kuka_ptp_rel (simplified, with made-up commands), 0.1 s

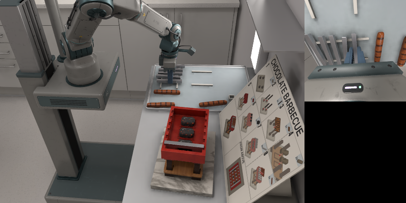R joints -125 -44 -110 129 -58 51 53, 441 1 906, 0 0 -100, 0 -100 0, 11. Torso joints 523. Base. Camera 521 -1031 1637, -12 76 -63, 99 12 -5

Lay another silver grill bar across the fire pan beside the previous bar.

PTP_REL {A1 1.50, A2 0.66, A3 1.60, A4 -0.48, A5 1.57, A6 1.10, A7 -1.61}
GRIP(0.0)
